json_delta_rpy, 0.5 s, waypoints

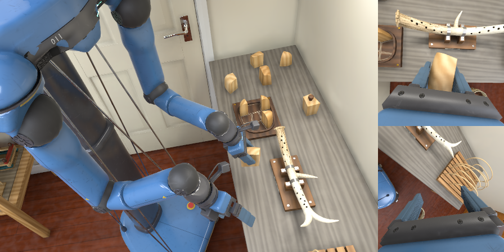R 481 -135 283, 50 10 -86, 86 -15 49, 94. L 439 150 159, 40 18 -90, 34 -94 -3, 51. Base. Camera 627 -450 1130, -36 53 -77, 91 38 -17

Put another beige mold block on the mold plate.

{"right": {"position": {"x": -0.1, "y": -0.4, "z": 0.1}}, "left": {"position": {"x": -0.2, "y": -0.4, "z": 0.4}, "grip": 0.47}, "base": {"forward": -2.1, "left": 30.7, "turn_left": 1.9}}
